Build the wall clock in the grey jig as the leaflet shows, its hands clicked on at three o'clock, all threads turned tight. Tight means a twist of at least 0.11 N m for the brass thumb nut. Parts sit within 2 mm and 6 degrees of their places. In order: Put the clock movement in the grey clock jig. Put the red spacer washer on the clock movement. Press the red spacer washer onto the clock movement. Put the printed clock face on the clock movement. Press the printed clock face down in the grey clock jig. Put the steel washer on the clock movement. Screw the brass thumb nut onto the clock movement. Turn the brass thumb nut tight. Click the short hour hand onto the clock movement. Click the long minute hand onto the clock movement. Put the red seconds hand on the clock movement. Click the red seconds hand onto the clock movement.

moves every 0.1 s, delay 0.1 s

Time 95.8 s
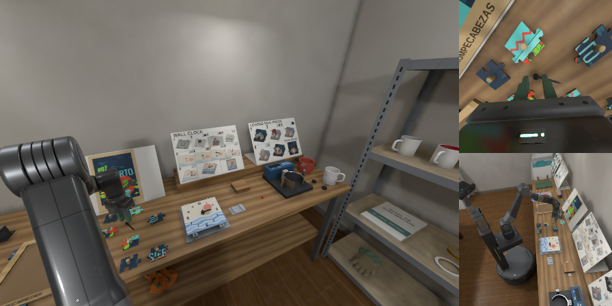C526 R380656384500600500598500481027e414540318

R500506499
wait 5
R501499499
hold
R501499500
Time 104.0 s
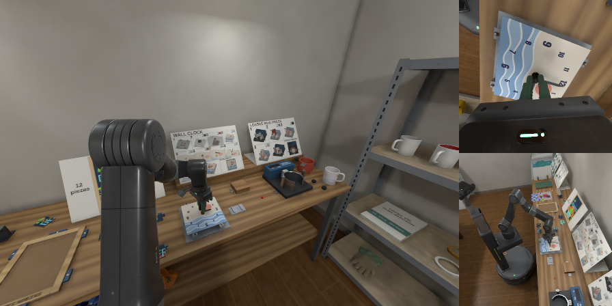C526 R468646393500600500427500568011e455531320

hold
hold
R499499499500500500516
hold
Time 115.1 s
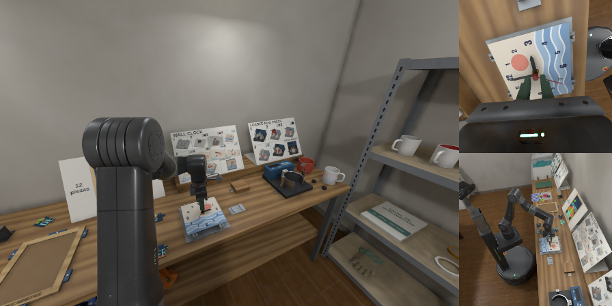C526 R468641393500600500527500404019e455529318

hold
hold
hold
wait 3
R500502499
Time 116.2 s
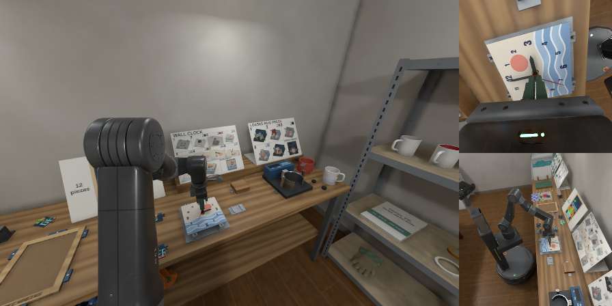C526 R468643393500600501528501404003e455530319

R500517499
R499518499
R499517499
R499511499
R499504499
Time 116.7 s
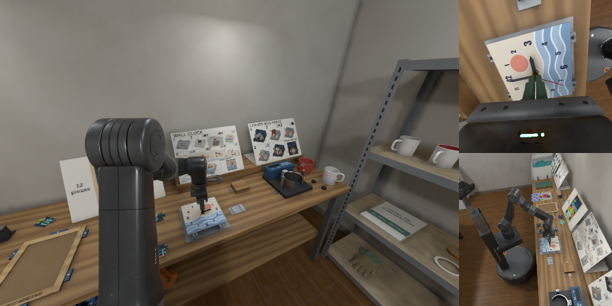C526 R468643394500600501528501404003e455530320

R499499499
R499496499
R500495499
hold
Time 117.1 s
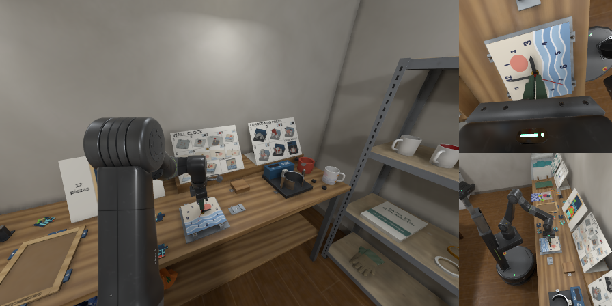C526 R468642393500600500527500404003e455530318

hold
R499499499
R499499499500500500524
hold
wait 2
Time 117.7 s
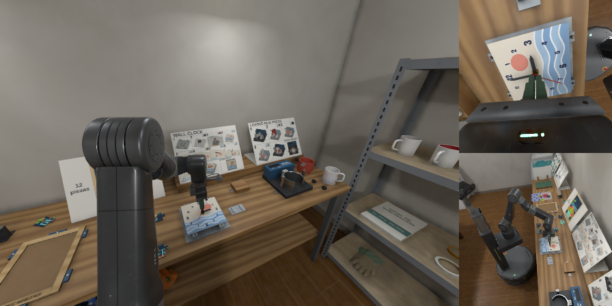C526 R468641393500600500527500404003e455529318

hold
hold
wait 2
R500491499
R500481499
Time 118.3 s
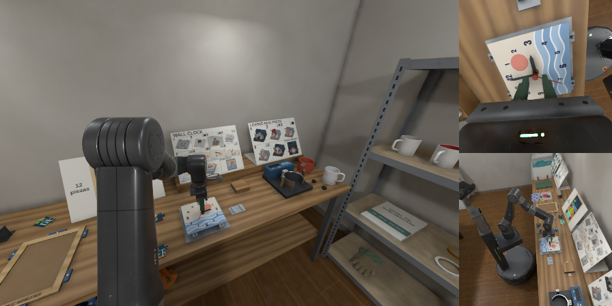C526 R468641393500600500527500404027e455529318

R501468497
R502459494
R504455489
R506458484
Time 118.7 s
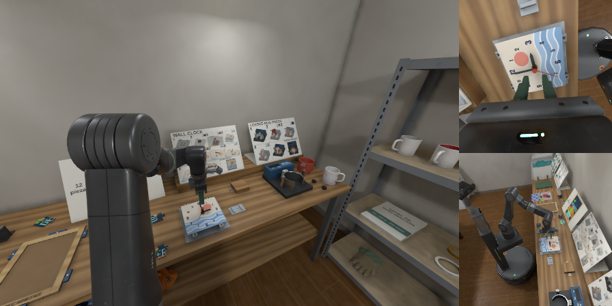C526 R468629392500600500527500404027e455526311

R506468485
R505480489
R502490494
hold
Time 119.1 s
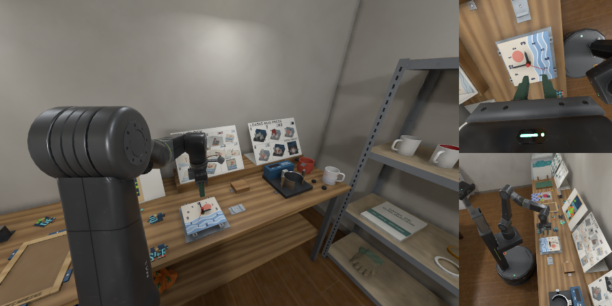C526 R471615386500600500527500404027e456522301

hold
hold
R500500499
hold
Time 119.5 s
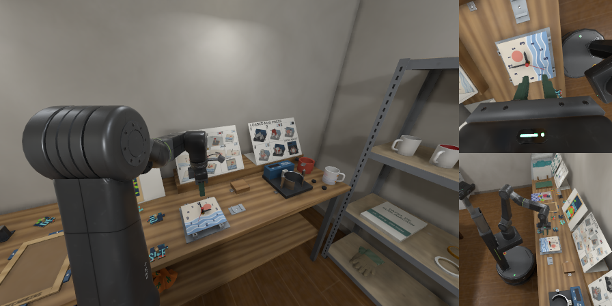C526 R471614386500600500527500404027e456522301

hold
hold
hold
hold
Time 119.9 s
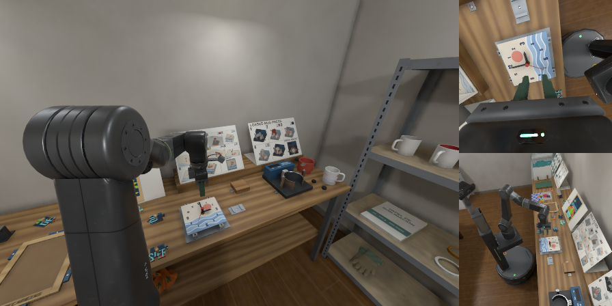C526 R471614386500600500527500404027e456522301

done
